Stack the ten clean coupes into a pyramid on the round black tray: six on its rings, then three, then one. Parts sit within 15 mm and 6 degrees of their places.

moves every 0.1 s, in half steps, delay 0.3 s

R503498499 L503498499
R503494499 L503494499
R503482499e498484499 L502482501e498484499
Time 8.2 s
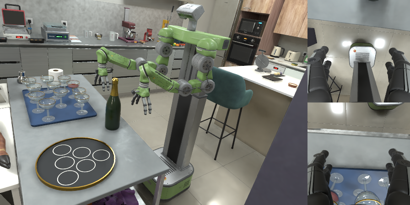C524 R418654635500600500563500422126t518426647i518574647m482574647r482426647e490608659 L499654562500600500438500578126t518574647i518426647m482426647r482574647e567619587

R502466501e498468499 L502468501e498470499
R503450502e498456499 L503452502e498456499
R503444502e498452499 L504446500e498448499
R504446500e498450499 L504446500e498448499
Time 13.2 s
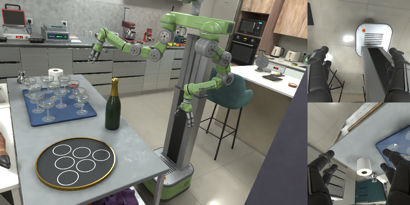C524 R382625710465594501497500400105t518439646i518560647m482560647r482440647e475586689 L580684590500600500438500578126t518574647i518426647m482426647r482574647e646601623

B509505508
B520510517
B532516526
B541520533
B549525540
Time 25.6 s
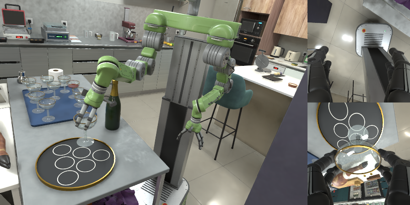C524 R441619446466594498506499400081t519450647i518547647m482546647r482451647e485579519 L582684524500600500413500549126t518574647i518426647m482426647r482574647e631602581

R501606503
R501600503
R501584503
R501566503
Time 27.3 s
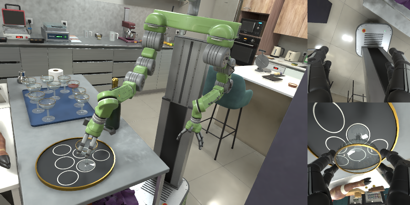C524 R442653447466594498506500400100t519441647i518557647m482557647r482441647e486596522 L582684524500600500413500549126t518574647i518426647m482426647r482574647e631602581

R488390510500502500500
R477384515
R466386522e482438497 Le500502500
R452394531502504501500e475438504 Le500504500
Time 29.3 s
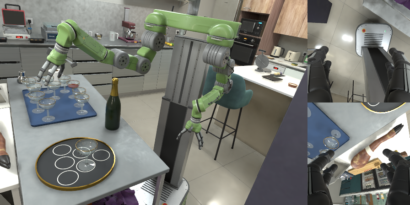C524 R383595497460592503493500400105t519439647i518560647m482560647r482440647e460572540 L582684525500600500413500549126t518574647i518426647m482426647r482574647e631602581

R437506600501506503500
R441506602500506504500
R443508603500506504500
R447506604500506504500
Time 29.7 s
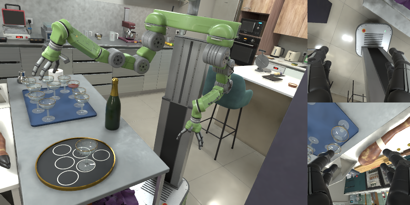C524 R368597516459591505488500401105t519439647i518560647m482560647r482440647e453574549 L582684525500600500413500549126t518574647i518426647m482426647r482574647e631603581

R450506607500508504500
R453506609500506504500
R457506610500506504500
R461508611501506503500
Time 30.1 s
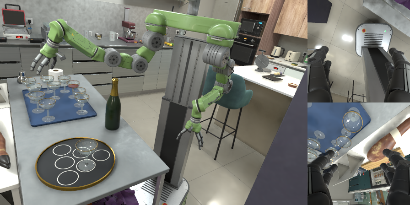C524 R356599537457590507484500401105t519439647i518560647m482560647r482440647e448576558 L582684525500600500413500549126t518574647i518426647m482426647r482574647e631603581

R463510612501506503500
R465514611502506505500
R470518610502506505500
R474524612500506504500
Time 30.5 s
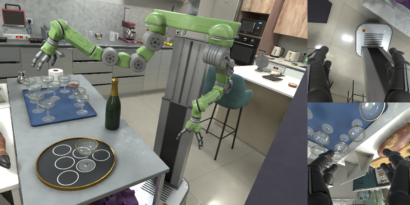C524 R347601560456589509480500402105t519439647i518560647m482560647r482440647e443578568 L582684525500600500413500549126t518574647i518426647m482426647r482574647e631603581

R476530611501506503500
R479540608501506503500
R483548604500506504500
R485562599
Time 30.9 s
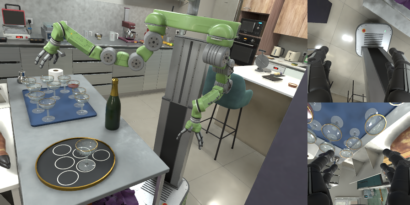C524 R340606583454588511476500403105t519439647i518560647m482560647r482440647e440580579 L582684525500600500413500549126t518574647i518426647m482426647r482574647e631603581

R488572589501504503500
R492584574501504503500
R496594558501504503500
R499596538
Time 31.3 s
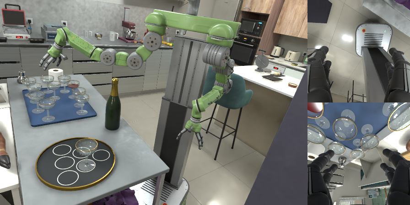C524 R336617604453587513473500404105t519439647i518560647m482560647r482440647e439584588 L582684525500600500413500549126t518574647i518426647m482426647r482574647e631603581

R501584522
R502562507
R502540501
R503518497
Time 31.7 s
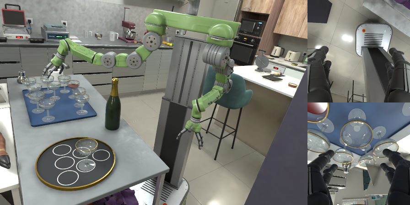C524 R334635615453587514471500404105t519439647i518560647m482560647r482440647e440590594 L582684525500600500413500549126t518574647i518426647m482426647r482574647e631603581

hold
R503498499
hold
hold
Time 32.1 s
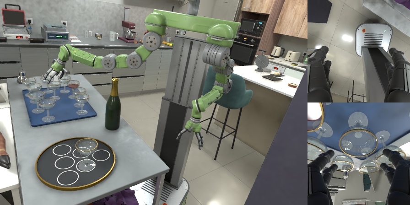C524 R334643616452587514471500404105t519439647i518560647m482560647r482440647e440593594 L582684525500600500413500549126t518574647i518426647m482426647r482574647e631603581

hold
R503498497
hold
R503498497
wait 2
R503516499
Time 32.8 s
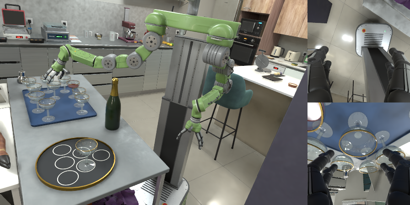C524 R334643616452587514471500404105t519439647i518560647m482560647r482440647e440593594 L582684525500600500413500549126t518574647i518426647m482426647r482574647e631603581

R504534500
R504546500
R503542499t500504500i500498500m500498500r500502500
R503536499t500510500i500492500m500493500r500508500
R503522499501500503500t500512500i500489500m500489500r500511500
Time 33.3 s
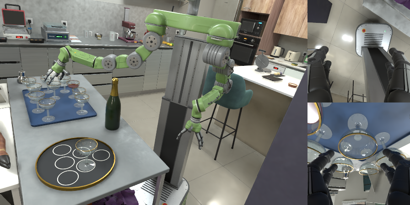C524 R335647615453587514471500404105t519439647i518560647m482560647r482440647e441594594 L582684525500600500413500549126t518574647i518426647m482426647r482574647e631603581

R503510499i500489500m500489500r500511500
R503504499t500495500i500500499m500501500r500500499
Rt500499500i500493500m500495500r500505500
Rt500506500i500485500m500487500r500514500
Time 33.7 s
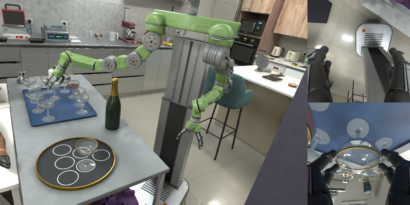C524 R335654616452587515471500404090t519447647i518554647m482554647r482446647e441596594 L582684525500600500413500549126t518574647i518426647m482426647r482574647e631603581

Rt500516500i500476499m500477499r500523499
R503496499
R503486499r500522499
R503470499m500482498
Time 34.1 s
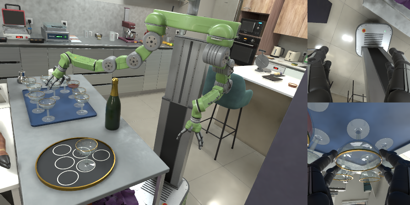C524 R335655615452586515471500404085t519448647i518549646m482548647r482451647e441597594 L582684525500600500413500549126t518574647i518426647m482426647r482574647e631603581

R501444498
R502422494
R504402484500498500500
R504390472500496500500
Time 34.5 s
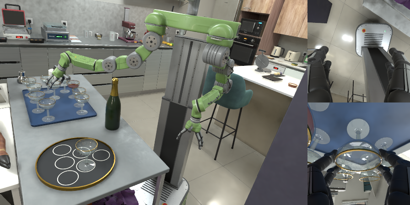C524 R335653615452586515471500404083t519449647i518548647m482546647r482452647e441597594 L582684525500600500413500549126t518574647i518426647m482426647r482574647e631603581

R504390455500494500500
R505398440501494498500
R507408424501492498500
R507416413500488500500
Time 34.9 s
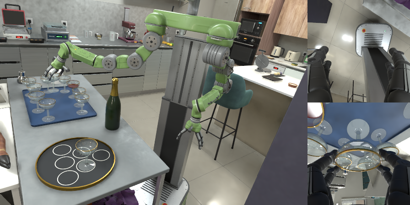C524 R335635613451586514472500404083t519449647i518548647m482546647r482452647e441593593 L582684525500600500413500549126t518574647i518426647m482426647r482574647e631603581

R510428404498488499500
R512438398498488499500
R515448395500486500500
R519456392500484500500
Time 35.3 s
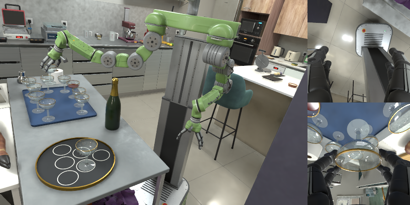C524 R336616598451586512478500402083t519449647i518548647m482546647r482452647e440587587 L582684525500600500413500549126t518574647i518426647m482426647r482574647e631603581

R521464391500484500500
R522468389500486500500
R526474388500486500500e510484455 Le501502498
R528478389500484500500
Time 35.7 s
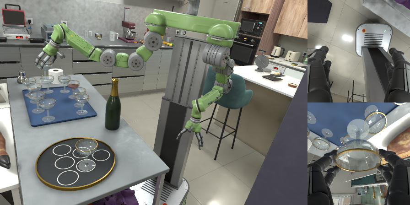C524 R338606577450586507487500401083t519449647i518548647m482546647r482452647e440583578 L582684525500600500413500549126t518574647i518426647m482426647r482574647e631603581

R533484388498484499500
R535486389498484499500
R538488391500484500500
R542488392500484500500
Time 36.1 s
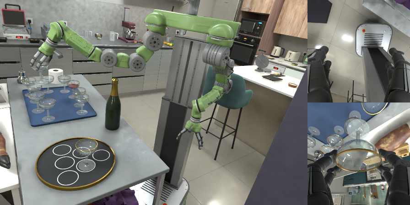C524 R343601554450586502498501400083t519449647i518548647m482546647r482452647e442581569 L582684525500600500413500549126t518574647i518426647m482426647r482574647e631603581

R546488393498484499500
R548488394498484499500
R550488395500484500500
R553488396500484500500
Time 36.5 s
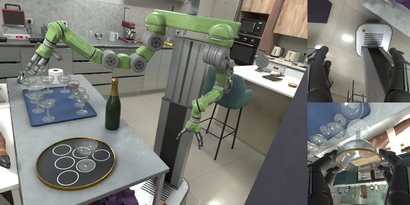C524 R350599531450586496509501400083t519449647i518548647m482546647r482452647e445580559 L582684525500600500413500549126t518574647i518426647m482426647r482574647e631603581

R555488397500482500500
R559488398498482499500
R562488401498484499500
R564490402500484500500
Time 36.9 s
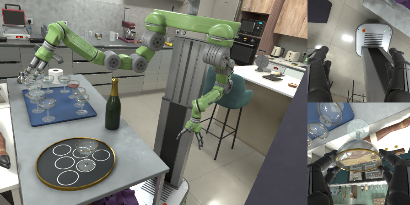C524 R359597509451587491520501402083t519449647i518548647m482546647r482452647e449579550 L582684524500600500413500549126t518574647i518426647m482426647r482574647e631603581

R566490403500484500500
R567488405500484500500e529484462 Le500502500
R570488409497484501500e531484462
R574490410498484499500
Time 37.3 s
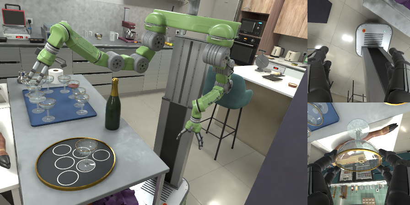C524 R371596488453587485531501405083t519449647i518548647m482546647r482452647e454577541 L582684524500600500413500549126t518574647i518426647m482426647r482574647e631603581

R576490411498484499500
R577494413500484500500
R579498414500484500500
R582502417500484500500
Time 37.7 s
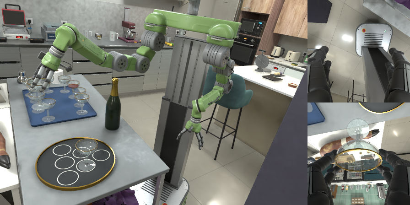C524 R385594468454587479542500409083t519449647i518548647m482546647r482452647e460574533 L582684524500600500413500549126t518574647i518426647m482426647r482574647e631603581

R583506420498484499500
R584514422498484499500
R583524426497486501500
R583534431499486502500
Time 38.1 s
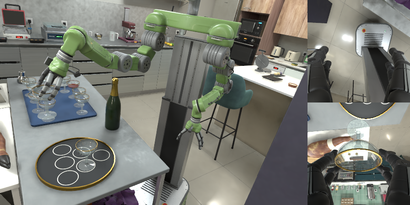C524 R401594450457587475551501414083t519449647i518548647m482546647r482452647e466572524 L582684524500600500413500549126t518574647i518426647m482426647r482574647e631603581

R577550437500486500500
R569564447498488499500
R550574463498492499500
R529572479
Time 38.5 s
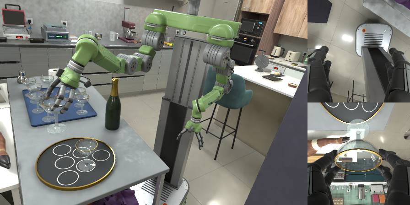C524 R418599434459586471560501420083t519449647i518548647m482546647r482452647e474573518 L582684524500600500413500549126t518574647i518426647m482426647r482574647e631603581

R511554493
R504536501498498499500
R500516504
hold
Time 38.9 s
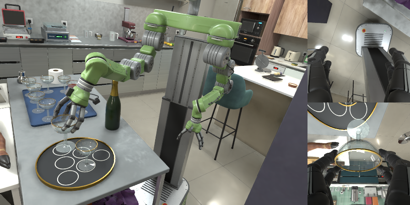C524 R428613425461587468564501423083t519449647i518548647m482546647r482452647e479578515 L582684524500600500413500549126t518574647i518426647m482426647r482574647e631603581

hold
hold
hold
Rt499512500i501480499m501482499r501522499
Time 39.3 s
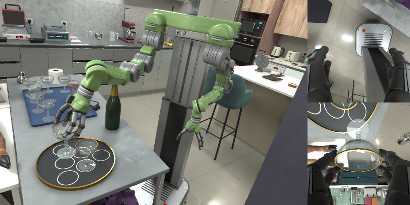C524 R429619425462587467565500424083t519449647i518548647m482546647r482452647e479581516 L582684524500600500413500549126t518574647i518426647m482426647r482574647e631603581

R500496504i501480499m501482499r501522499
R500496506i501480499m501482499r501522499
Ri501480499m501482499r501521498
Ri501479499m501482499r501521498
Ri501479499m501482499r501521498
R501502503i501479498m501482498r501521498
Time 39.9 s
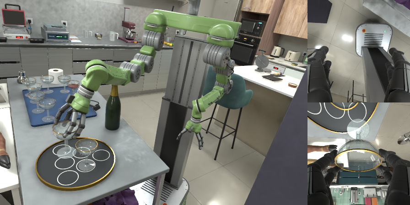C524 R429619425462587467565500424083t519449647i518548647m482546647r482452647e479581516 L582684524500600500413500549126t518574647i518426647m482426647r482574647e631603581

R501520503i501480498m501482498r501521498
R500544504502500501500i501480498m501482498r501521498
R500574504i501480499m501482499r501521498
R500594504i501480499m501482499r501521498
R500604504i501480499m501482499r501521498
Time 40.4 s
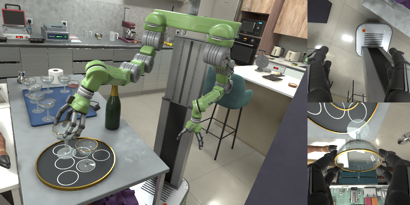C524 R429620425462586467565500424083t519449647i518548647m482546647r482452647e479582516 L582684524500600500413500549126t518574647i518426647m482426647r482574647e631603581

R501602503
R501586503
R501564503i501480499m501482499r501521499
R501538503i501480499m501482499r501521499
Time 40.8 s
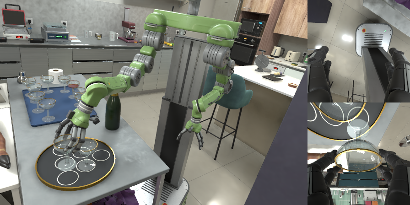C524 R429638425462587468565501424083t519449647i518548647m482546647r482452647e480588517 L582684524500600500413500549126t518574647i518426647m482426647r482574647e631603581

R501524503t499509500i501485499m501486499r501516499
R501510503t500503500i500495500m500495500r500506500
R500504504t500499500i500501500m500501500r500499500
Rt500499500i500501500m500501500r500499500
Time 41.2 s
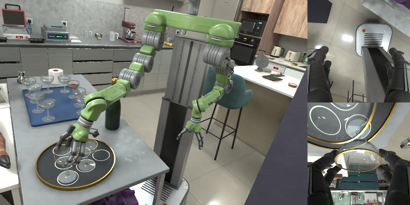C524 R429653425462587468565501424083t519449647i518548647m482546647r482452647e480591517 L582684524500600500413500549126t518574647i518426647m482426647r482574647e631603581

Rt500498500i500501500m500501500r500498500
Rt500498500i500502500m500502500r500498500
R500498500t500495500i500505500m500507500r500495500
R500486500t500492500i500510500m500512500r500491500
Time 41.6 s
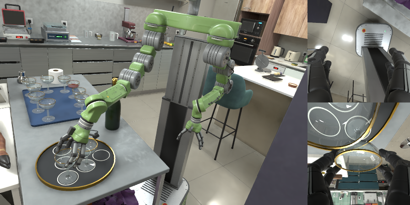C524 R429654425462587468565501424086t519448647i518550646m482548647r482450647e480591517 L582684525500600500413500549126t518574647i518426647m482426647r482574647e631603581

R501472503m500510500
R500448504t500497500
R500424504
R493400506
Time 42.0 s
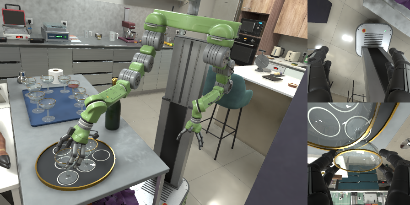C524 R429654425462587468565501424096t519442647i518555647m482555647r482445647e480591517 L582684524500600500413500549126t518574647i518426647m482426647r482574647e631603581

R487390512500502500500e492464499 Le498504499
R473388520500506500500
R462392528500508500500
R447402540500510500500
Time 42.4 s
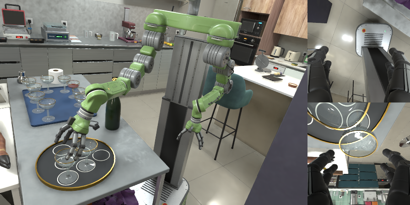C524 R428640426462587468565501424104t519440647i518560647m482560647r482440647e480590518 L582684524500600500413500549126t518574647i518426647m482426647r482574647e631603581

R440412548501512498500
R430426557501514498500
R423436563500514500500
R419452570502514501500
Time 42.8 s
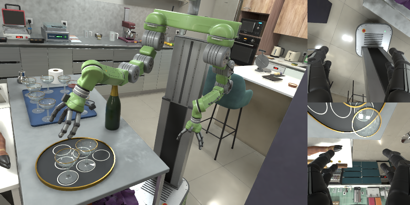C524 R421618431460586469561500421104t519440647i518560647m482560647r482440647e476582519 L582684524500600500413500549126t518574647i518426647m482426647r482574647e631603581

R417460576502516501500
R418470578500518500500
R419476581500518500500
R420486583500518500500
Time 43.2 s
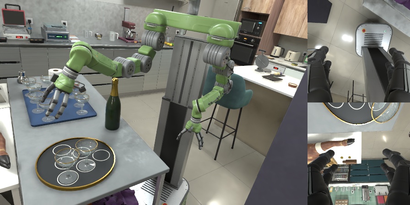C524 R406605443458587473554500416104t519439647i518560647m482560647r482440647e469578522 L582684524500600500413500549126t518574647i518426647m482426647r482574647e631603581

R421490586502518501500e466494534 Le500502500
R424496589502518501500e465498536
R426498590500518500500e465500536
R428502591499518502500e467504537
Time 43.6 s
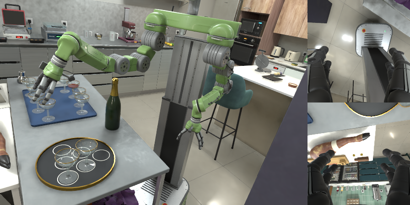C524 R388600459455587478543500410104t519440647i518560647m482560647r482440647e461576528 L582684524500600500413500549126t518574647i518426647m482426647r482574647e631603581

R429502593501518503500
R432504596502518501500
R437502596500518500500
R439502597500518500500
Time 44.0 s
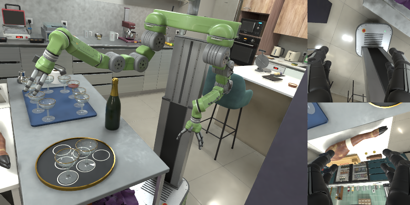C524 R373600478453587484531500405104t519439647i518560647m482560647r482440647e454576536 L582684524500600500413500549126t518574647i518426647m482426647r482574647e631603581

R442504600500518500500
R444504601500516500500
R447506604499516502500
R448510605501518503500
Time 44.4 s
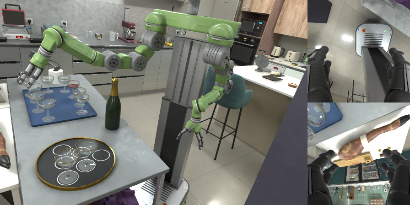C524 R359601497451587491519500402104t519440647i518560647m482560647r482440647e448577544 L582684525500600500413500549126t518574647i518426647m482426647r482574647e631603581

R453514604502518501500
R455520603500518500500
R457526604500516500500
R462536603502516501500
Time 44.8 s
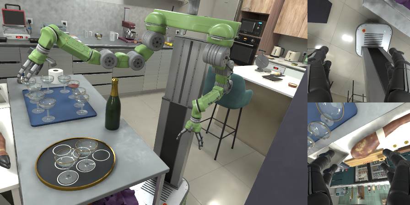C524 R347603519450587496507500400104t519440647i518560647m482560647r482440647e442578552 L582684525500600500413500549126t518574647i518426647m482426647r482574647e631603581

R466546598501516503500
R470560593499514502500
R474570582499512502500
R481584570500510500500
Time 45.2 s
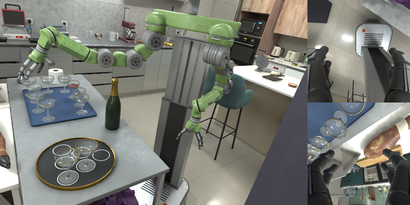C524 R337609540451587502496500400104t519440647i518560647m482560647r482440647e438579561 L582684525500600500413500549126t518574647i518426647m482426647r482574647e631603581

R486594555502508501500
R492592538502506501500
R497580520499504502500
R501556509
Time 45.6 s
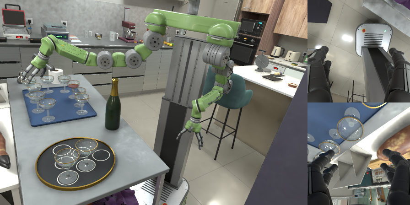C524 R331624557451587507487500401104t519440647i518560647m482560647r482440647e436585569 L582684525500600500413500549126t518574647i518426647m482426647r482574647e631603581

R504536501
R503516499
hold
hold
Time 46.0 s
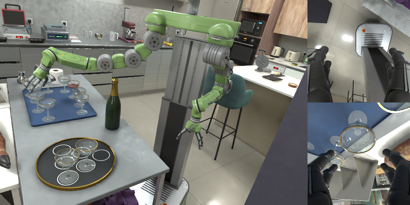C524 R330641563451587508483500401104t519440647i518560647m482560647r482440647e436590571 L582684525500600500413500549126t518574647i518426647m482426647r482574647e631603581

hold
hold
hold
R504496500
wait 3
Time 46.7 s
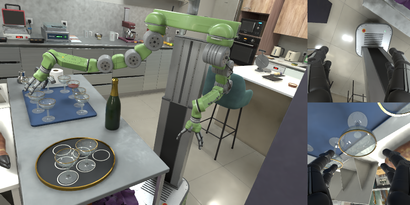C524 R330643562451587508483500401104t519439647i518560647m482560647r482440647e437591571 L582684525500600500413500549126t518574647i518426647m482426647r482574647e631603581

R504516501
R506534502
R506546502
R502542501t500504500i500497500m500498500r500502500
R502534501t500509500i500491500m500492500r500508500
